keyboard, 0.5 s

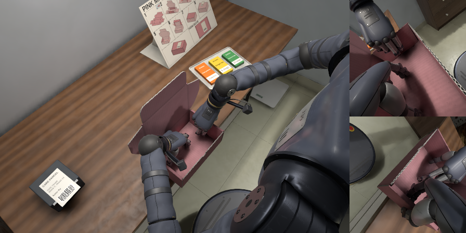R 108 829 518, 2 93 36, -59 30 -75, 8, tips 16 39 122, 22 63 123, 6 62 121, -10 42 62, -21 39 57. L -1 850 411, 2 100 0, -62 1 -78, 82, tips 15 2 124, 24 -95 125, 6 -96 125, -10 -40 65, -22 -39 59. Base. Camera 1648, -1 83 56, 100 2 0

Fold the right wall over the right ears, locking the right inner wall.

R> x8 thumb -2 2 1 index 0 -4 0 middle 0 -1 2 ring 0 3 -4 little 0 1 -3 L> a11 r76 s20 i7 j10 thumb 0 2 0 middle 0 -1 0 ring 0 0 1
